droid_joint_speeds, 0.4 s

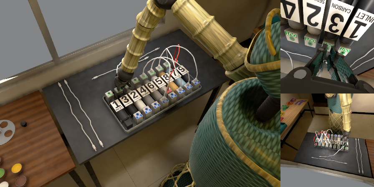R joints 120 1 14 107 -112 -22 132, 754 -130 135, 36 -12 -93, 32 95 1, 12. Torso joints 823. Base. Camera 138 497 1295, 34 -47 -82, -80 -61 2

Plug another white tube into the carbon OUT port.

[-0.05, 0.00, 0.00, -0.02, -0.03, -0.02, 0.02, 1.00, 0.000, 0.000, 0.000, 0.000]
